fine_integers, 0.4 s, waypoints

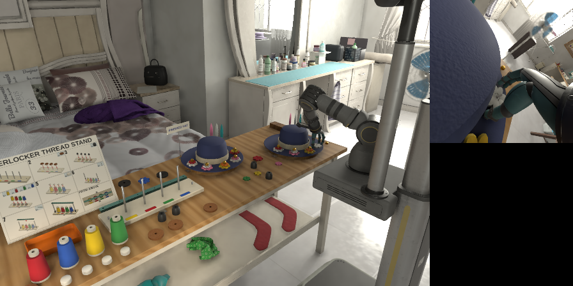R 459 -253 41, 0 0 -100, 4 -100 0, 61, tips 12 3 105, 21 74 106, 5 78 105. Base. Camera -484 1195 784, 72 -56 -40, -62 -78 -2
45899,-25346,4145,-31371,-695,42,6112,1233,250,10470,2101,7414,10571,505,7832,10526,0,0,0

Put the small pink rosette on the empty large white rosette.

45899,-25346,4745,-31433,-889,-2,6170,1241,195,10468,2001,7614,10571,505,7732,10526,2,0,0
